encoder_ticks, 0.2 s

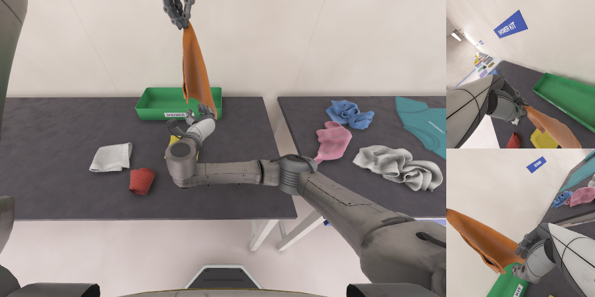R joints 55 9 -75 100 -30 -108 172, 633 100 242, 89 43 -14, 44 -90 0, 22, tips 15 32 134, 24 70 135, 7 70 135, -12 71 131. L joints 123 31 -102 64 99 -106 117, 739 114 478, 1 0 -100, -34 -94 0, 0, tips 19 -51 134, 28 -59 137, 7 -46 131, -11 -51 131. Torso joints 710. Base. Head 0 49. Camera 135 0 606, 66 0 -75, 0 -100 0
2673,2151,1189,3181,1702,822,4007,22,15,32,134,24,70,135,7,70,135,-12,71,131,3452,2399,887,2780,3171,845,3383,0,19,-51,134,28,-59,137,7,-46,131,-11,-51,131,710,0,0,2048,2049,2602

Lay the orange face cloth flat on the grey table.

2661,2136,1216,3146,1687,859,3992,22,15,32,134,24,70,135,7,70,135,-12,71,131,3452,2398,887,2779,3171,845,3383,0,24,-91,110,18,-29,122,6,-43,129,-11,-52,131,709,0,0,2048,2049,2602
